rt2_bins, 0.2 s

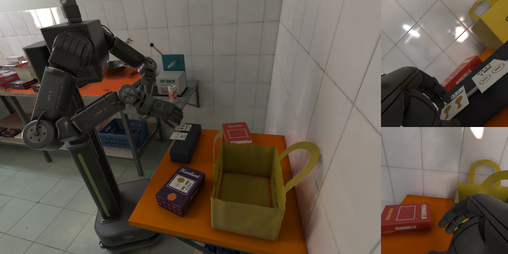R 401 -311 236, 44 44 -79, 77 -63 8, 34, tips 13 16 104, 18 62 105, 3 62 105, -11 63 103, -23 65 92. L 405 -119 73, 52 -25 -82, -74 36 -57, 24, tips 13 -21 104, 18 -58 105, 3 -58 105, -10 -58 102, -23 -60 92. Base. Camera 357 -1030 622, 12 84 -53, 98 -19 -8

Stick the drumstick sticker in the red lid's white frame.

0 128 128 128 128 128 128 148 128 128 128 128 128 128 128 128 128 128 128 128 128 128 128 129 129 128 128 128 128 178 128 128 128 128 128 128 128 128 128 128 128 128 128 128 128 128 128 128
